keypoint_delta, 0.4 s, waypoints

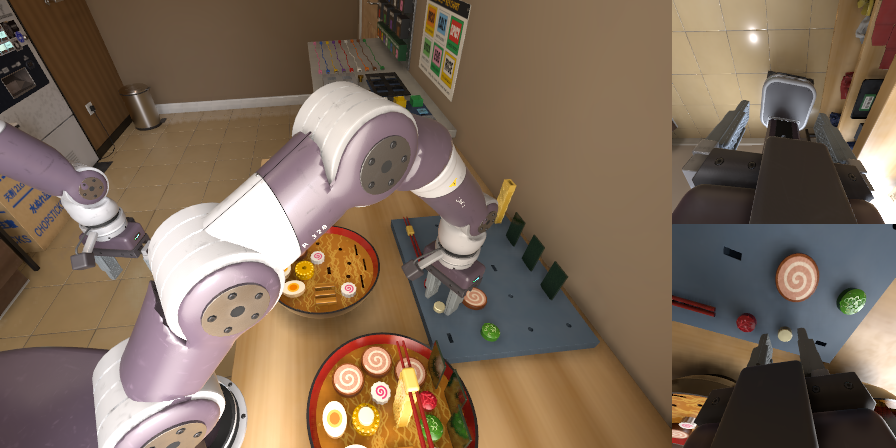R 188 540 379, 0 100 0, 58 0 -81, 38. L -426 516 440, 0 100 0, 99 0 -10, 94. Base. Camera 594, -2 67 75, 100 3 0

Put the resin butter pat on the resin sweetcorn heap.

R499514498 L500500500 B500500500
